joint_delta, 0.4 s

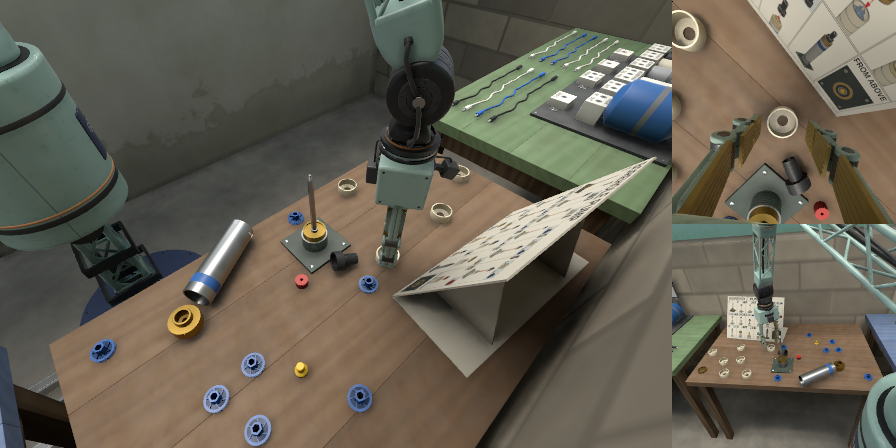R joints 54 60 98 0 22 -1, 496 -654 63, 0 0 -100, -81 -59 0, 70. Torso joints 253. Camera 136 -888 584, 44 50 -74, 75 -67 0

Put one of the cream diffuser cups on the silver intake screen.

R499514495500491501500
